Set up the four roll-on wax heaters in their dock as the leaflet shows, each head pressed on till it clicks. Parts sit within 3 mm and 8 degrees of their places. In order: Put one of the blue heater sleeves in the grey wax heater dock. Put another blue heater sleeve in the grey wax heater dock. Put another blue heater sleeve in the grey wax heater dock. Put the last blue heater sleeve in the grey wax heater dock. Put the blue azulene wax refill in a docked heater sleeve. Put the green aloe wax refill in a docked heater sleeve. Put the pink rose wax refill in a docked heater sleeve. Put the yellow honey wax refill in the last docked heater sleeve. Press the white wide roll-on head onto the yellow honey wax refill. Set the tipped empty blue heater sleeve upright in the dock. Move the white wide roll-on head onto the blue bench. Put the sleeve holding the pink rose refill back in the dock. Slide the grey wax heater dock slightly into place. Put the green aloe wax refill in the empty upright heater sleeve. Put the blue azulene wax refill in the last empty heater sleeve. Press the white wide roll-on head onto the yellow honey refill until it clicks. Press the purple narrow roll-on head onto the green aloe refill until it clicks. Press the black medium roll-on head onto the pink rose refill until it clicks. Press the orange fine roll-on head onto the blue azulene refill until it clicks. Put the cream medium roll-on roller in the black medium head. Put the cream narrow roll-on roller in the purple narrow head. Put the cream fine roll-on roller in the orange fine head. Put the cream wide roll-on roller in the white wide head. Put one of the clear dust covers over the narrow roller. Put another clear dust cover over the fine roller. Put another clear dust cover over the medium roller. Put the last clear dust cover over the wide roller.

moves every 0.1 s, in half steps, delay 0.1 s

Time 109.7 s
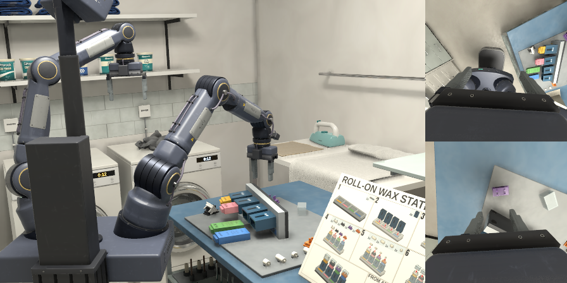C512 R548635691500600500578500437060e503545638 L424547673500600500600500493110e367519628

R523554509
R508540504
R500524500
hold
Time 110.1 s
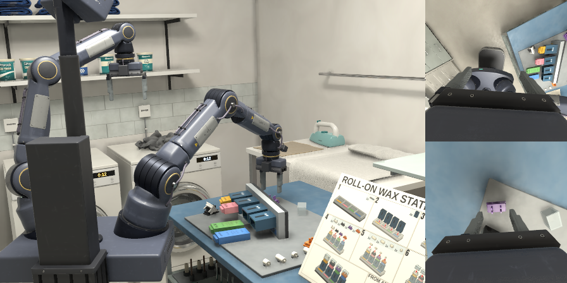C512 R553646693500600500579500438060e506551642 L424547673500600500600500493110e367519628

R498500500500498500500
hold
R498498498
hold
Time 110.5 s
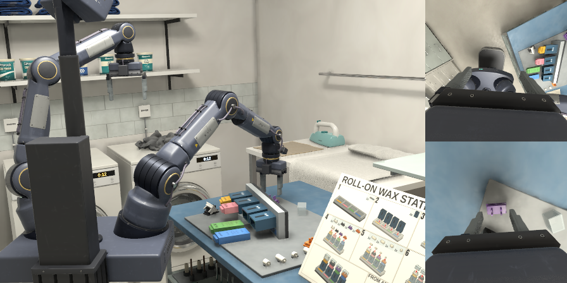C512 R553647693499600500579500439060e506551642 L424547673500600500600500493110e367519628

hold
R498504498
R498512498
R498524496500502498500
R498530496
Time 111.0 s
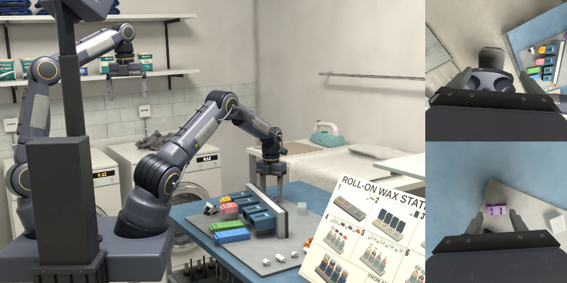C512 R553649693500600500579500439060e507553643 L424547673500600500600500493110e367519628

R498524496
R498514498500500500483
R498506498
R498502498
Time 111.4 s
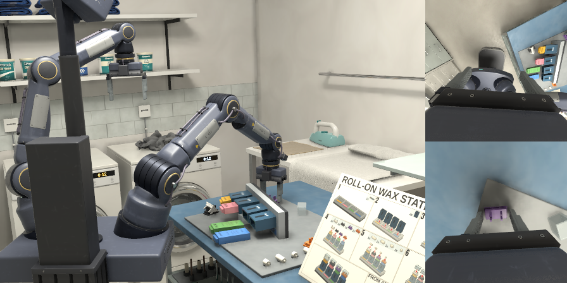C512 R553654693500600500579500438060e507555644 L424547673500600500600500493110e367519628

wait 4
R498496498500500500494
hold
hold
R498498498
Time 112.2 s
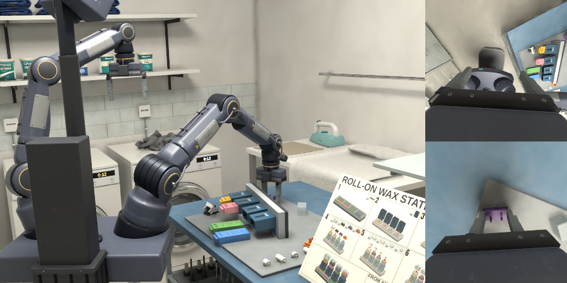C512 R553655693500600500579500438047e507555644 L424547673500600500600500493110e367519628

R498494498500502500500
R500484498500504500500
R508472494500510500500
R519462487500520500500
R531464480500528500500
